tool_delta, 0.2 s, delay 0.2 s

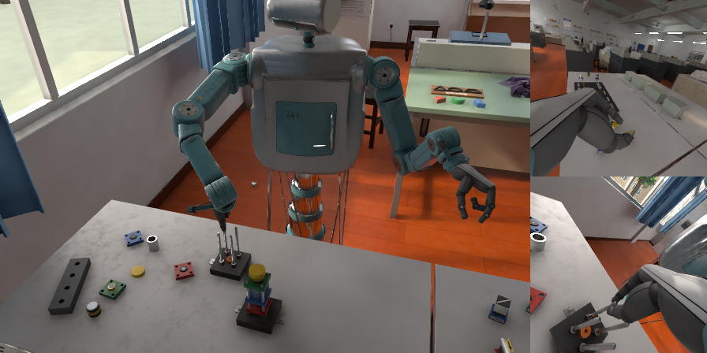R -154 819 984, 0 100 0, -3 0 100, 0, tips 16 37 125, 16 57 126, 7 45 63. L 492 672 815, -32 62 -72, -91 0 41, 11, tips 15 -28 124, 15 -66 125, 6 -44 74. Base. Camera 1770, -2 55 84, 100 4 0

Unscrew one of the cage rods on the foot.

R500500500500500500506t500496500i499505500m500500500 L500500500500500500501t500500500i500500500m500500500 B500500500
